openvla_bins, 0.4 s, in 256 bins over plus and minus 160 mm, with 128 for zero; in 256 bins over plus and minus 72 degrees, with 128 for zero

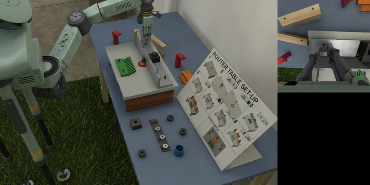R 38 -308 1503, -1 70 71, 32 67 -67, 20. Base. Camera 1030, 1 -70 -71

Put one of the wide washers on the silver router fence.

129 129 130 128 129 128 32 128 128 128
